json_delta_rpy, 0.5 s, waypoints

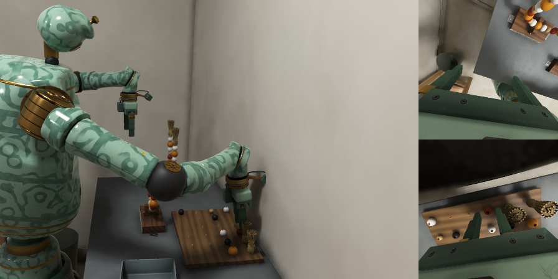R 604 -241 60, 15 -2 -99, -12 -99 0, 33. L 360 332 215, 0 -1 -100, 1 -100 1, 110. Base. Camera 123 -1173 583, 35 90 -25, 94 -35 6

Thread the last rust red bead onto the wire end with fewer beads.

{"right": {"position": {"x": 0.9, "y": 1.2, "z": -28.1}, "rotation": {"roll": 0.0, "pitch": -0.3, "yaw": -0.1}}, "left": {"position": {"x": -0.2, "y": 0.0, "z": 0.0}}, "base": {"forward": 0.0, "left": 0.1, "turn_left": 0.0}}
